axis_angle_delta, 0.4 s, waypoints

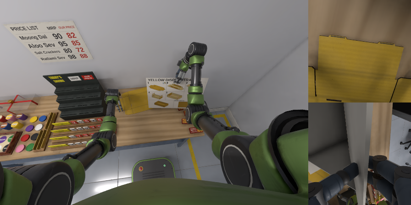R 618 -227 314, -34 38 -86, -92 8 39, 0, tips 0 -8 144, 12 7 145, -12 6 146. L 667 240 40, -1 2 -100, 97 23 0, 126, tips 0 84 141, 12 -83 142, -12 -83 142. Base. Camera 104 -9 903, 52 -6 -85, -12 -99 0

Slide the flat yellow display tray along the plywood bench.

right position: 0.0 0.0 0.1; thumb: 0.0 1.7 -0.9; index: 0.0 -1.7 -1.0; middle: 0.0 -1.8 -1.0
left position: -0.1 0.3 -1.6; rotation: 0.45 0.00 0.89 1.1; thumb: 0.0 0.0 0.1; index: 0.0 0.0 0.0; middle: 0.0 0.0 0.0
base: 0.0 0.0 0.0
